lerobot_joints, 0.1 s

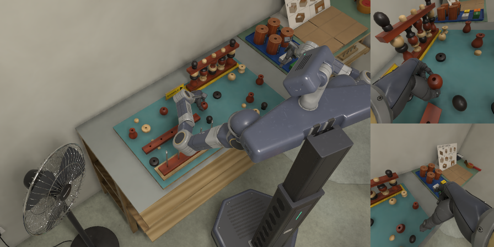R joints 69 70 -76 118 41 -88 90, 500 -283 328, 28 29 -91, 71 -71 0, 72, tips 15 -12 123, 15 106 124, 6 43 74, -10 40 66, -22 39 60. L joints 40 50 -78 56 89 -50 -26, 566 124 70, -22 -35 -91, -84 54 -1, 26, tips 15 -17 124, 15 -74 125, 7 -43 69, -10 -40 61, -21 -40 55. Torso joints 687. Base. Camera -514 718 1650, 52 -24 -82, -40 -92 1
{"right_j1.pos": 69.0, "right_j2.pos": 69.7, "right_j3.pos": -75.5, "right_j4.pos": 117.9, "right_j5.pos": 41.3, "right_j6.pos": -87.6, "right_j7.pos": 90.5, "right_grip.pos": 75, "right_thumb_x.pos": 15.1, "right_thumb_y.pos": -12.3, "right_thumb_z.pos": 123.0, "right_index_x.pos": 15.4, "right_index_y.pos": 105.5, "right_index_z.pos": 123.8, "right_middle_x.pos": 6.0, "right_middle_y.pos": 43.5, "right_middle_z.pos": 74.3, "right_ring_x.pos": -9.8, "right_ring_y.pos": 40.1, "right_ring_z.pos": 66.3, "right_little_x.pos": -21.5, "right_little_y.pos": 38.5, "right_little_z.pos": 59.9, "left_j1.pos": 39.6, "left_j2.pos": 49.6, "left_j3.pos": -77.7, "left_j4.pos": 56.2, "left_j5.pos": 88.7, "left_j6.pos": -49.7, "left_j7.pos": -26.3, "left_grip.pos": 27, "left_thumb_x.pos": 15.1, "left_thumb_y.pos": -17.4, "left_thumb_z.pos": 124.5, "left_index_x.pos": 15.1, "left_index_y.pos": -74.0, "left_index_z.pos": 125.3, "left_middle_x.pos": 6.6, "left_middle_y.pos": -43.5, "left_middle_z.pos": 68.8, "left_ring_x.pos": -9.8, "left_ring_y.pos": -39.9, "left_ring_z.pos": 61.0, "left_little_x.pos": -21.1, "left_little_y.pos": -39.7, "left_little_z.pos": 54.9, "t1.pos": 686.6, "forward.pos": 0.0, "left.pos": 0.0, "turn_left.pos": 0.0}

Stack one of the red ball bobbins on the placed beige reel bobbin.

{"right_j1.pos": 69.0, "right_j2.pos": 69.9, "right_j3.pos": -75.3, "right_j4.pos": 117.9, "right_j5.pos": 41.5, "right_j6.pos": -87.7, "right_j7.pos": 90.5, "right_grip.pos": 75, "right_thumb_x.pos": 14.9, "right_thumb_y.pos": -12.0, "right_thumb_z.pos": 123.1, "right_index_x.pos": 15.5, "right_index_y.pos": 105.6, "right_index_z.pos": 124.1, "right_middle_x.pos": 5.9, "right_middle_y.pos": 43.2, "right_middle_z.pos": 74.9, "right_ring_x.pos": -9.8, "right_ring_y.pos": 40.2, "right_ring_z.pos": 66.2, "right_little_x.pos": -21.3, "right_little_y.pos": 38.5, "right_little_z.pos": 59.8, "left_j1.pos": 47.5, "left_j2.pos": 52.1, "left_j3.pos": -80.4, "left_j4.pos": 65.6, "left_j5.pos": 90.5, "left_j6.pos": -57.8, "left_j7.pos": -28.1, "left_grip.pos": 12, "left_thumb_x.pos": 15.1, "left_thumb_y.pos": -30.3, "left_thumb_z.pos": 122.4, "left_index_x.pos": 16.5, "left_index_y.pos": -61.2, "left_index_z.pos": 123.1, "left_middle_x.pos": 6.6, "left_middle_y.pos": -43.5, "left_middle_z.pos": 65.8, "left_ring_x.pos": -9.8, "left_ring_y.pos": -40.4, "left_ring_z.pos": 58.4, "left_little_x.pos": -20.9, "left_little_y.pos": -39.6, "left_little_z.pos": 53.6, "t1.pos": 685.5, "forward.pos": 0.0, "left.pos": 0.0, "turn_left.pos": 0.0}
